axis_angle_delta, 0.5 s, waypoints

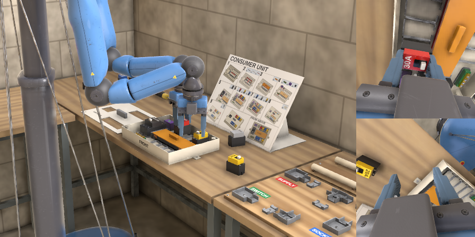R 417 -275 142, 0 0 -100, -98 19 0, 62. L 414 14 73, 0 -1 -100, -86 -51 1, 43. Base. Camera 196 -2025 850, 9 93 -35, 100 -10 0

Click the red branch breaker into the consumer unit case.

right position: 0.0 0.0 0.0; rotation: -0.27 0.09 0.96 0.4
left position: 0.2 0.1 -0.8; rotation: -0.39 0.92 -0.01 2.6; gripper: 3.3
base: 0.0 0.0 0.0
